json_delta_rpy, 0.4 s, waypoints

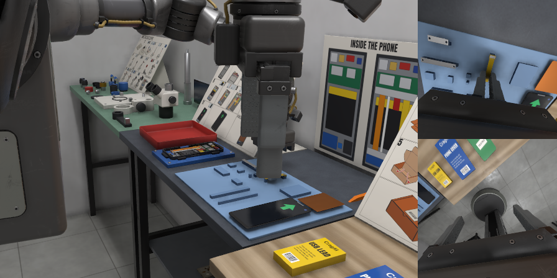R 318 -161 1061, 0 0 -100, -31 -95 0, 110. L 601 307 807, 0 0 -100, 12 -99 0, 10. Base. Camera 135 -508 1188, 34 89 -30, 94 -35 1

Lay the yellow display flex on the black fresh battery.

{"right": {"position": {"x": 0.0, "y": 0.2, "z": 0.0}}, "left": {"position": {"x": -6.7, "y": 12.0, "z": 14.3}, "grip": 0.08}}
